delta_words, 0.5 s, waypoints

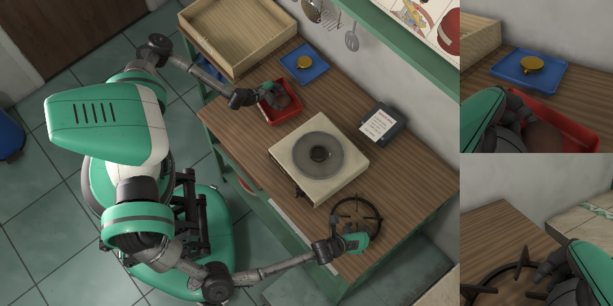R 253 1617 459, 15 74 66, 98 0 -22, 18, tips 15 24 124, 15 70 125, 6 43 74, -10 40 66, -22 39 59. L 28 1632 967, 64 75 -16, -24 -1 -97, 35, tips 14 -11 124, 14 -78 125, 6 -45 63, -10 -43 56, -22 -42 51. Base. Camera 1671, -10 90 42, 99 11 0

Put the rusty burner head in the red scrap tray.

R right 0 tipaway 0 close 1t500500500i501499500m500500500r500500500l500500500 L down 22 close 15t503475496i504525494m500500500r500500500l501500500 B500500500
